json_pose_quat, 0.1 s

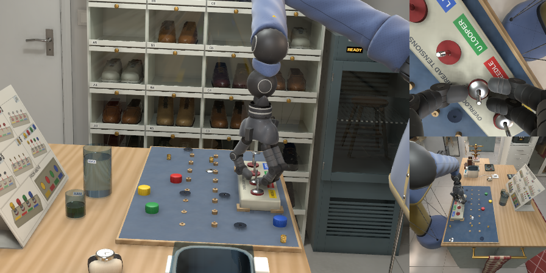R 523 -113 50, 0 -1 -100, -80 60 0, 26, tips 0 -25 159, 15 23 160, -15 23 160. Camera 563 1376 610, 6 -96 -29, -100 -8 4
{"arm": {"position": [0.523, -0.113, 0.050], "rotation": [0.003, 0.445, -0.896, 0.003], "gripper": 0.026, "thumb": [0.000, -0.025, 0.159], "index": [0.015, 0.023, 0.160], "middle": [-0.015, 0.023, 0.160]}}

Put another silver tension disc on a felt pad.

{"arm": {"position": [0.523, -0.113, 0.051], "gripper": 0.029, "thumb": [0.000, -0.026, 0.159], "index": [0.015, 0.025, 0.160], "middle": [-0.015, 0.025, 0.160]}}
